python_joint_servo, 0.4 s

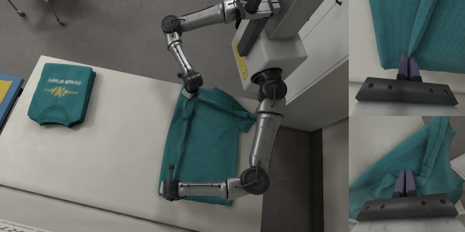R joints 75 5 -94 111 74 -90 -26, 341 83 33, 0 0 -100, -75 -67 0, 3. L joints 74 70 -87 78 87 -77 80, 511 560 25, 0 0 -100, -95 31 0, 4. Torso joints 235. Base. Camera 534 575 1138, -8 -33 -94, -99 14 3
right.servo_j([1.311, 0.093, -1.646, 1.936, 1.295, -1.573, -0.446])
right.gripper.move(0.003)
left.servo_j([1.296, 1.220, -1.520, 1.364, 1.521, -1.350, 1.402])
left.gripper.move(0.004)
torso.move(0.235)
base.move(0.000, 0.000, 0.000)

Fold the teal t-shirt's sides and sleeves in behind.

right.gripper.move(0.026)
left.servo_j([1.296, 1.220, -1.519, 1.363, 1.521, -1.350, 1.401])
left.gripper.move(0.025)
